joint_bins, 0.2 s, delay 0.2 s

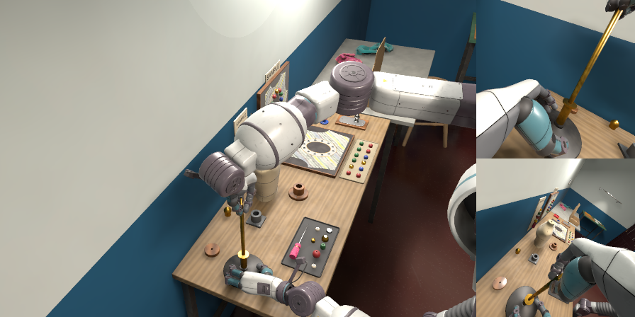R joints 110 -15 -102 65 88 -115 160, 646 249 1081, 0 -1 -100, 11 -99 1, 0, tips 20 46 152, 34 66 153, 8 63 153. L joints 1 19 -4 112 -10 -28 91, 628 258 815, 68 -50 -53, -66 -73 -15, 70, tips 24 -13 153, 30 -102 155, 8 -105 154. Torso joints 530. Base. Camera 127 926 1919, 48 -63 -61, -81 -59 -4

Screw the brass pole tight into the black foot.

130 129 127 133 124 131 119 31 128 121 129 128 135 129 128 134 129 128 128 128 128 128 128 128 147 128 128 128 128 128 128 128 128 128 128 128 128 128
